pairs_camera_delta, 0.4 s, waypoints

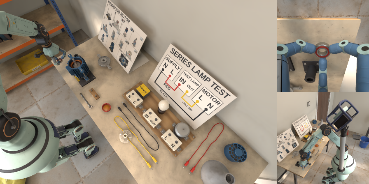R -548 -221 1009, 1 43 90, -17 -89 42, 28, tips 0 -24 133, 19 11 133, -18 11 133. Base. Camera 865, 0 -43 -90

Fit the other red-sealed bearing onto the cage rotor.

position x=+31 y=-24 z=-94 rotation rx=-0.2 ry=+0.0 rz=+0.0 grip=-15 thumb thumb_x=+0 thumb_y=+9 thumb_z=-5 index index_x=-13 index_y=-7 index_z=-9 middle middle_x=+14 middle_y=-8 middle_z=-10
